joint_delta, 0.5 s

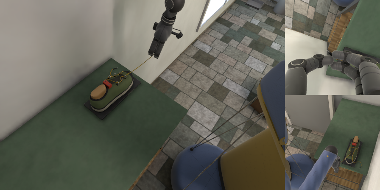R joints 89 82 -103 134 -71 -16 69, 512 -445 160, 18 5 -98, 32 94 11, 0, tips 0 -9 158, 15 8 159, -15 6 159. Torso joints 819. Base. Camera 585 218 792, -2 -54 -84, -100 -4 5

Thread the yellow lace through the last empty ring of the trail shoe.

R531477539494440561607500t500501500i500498499m500499499 B500500500
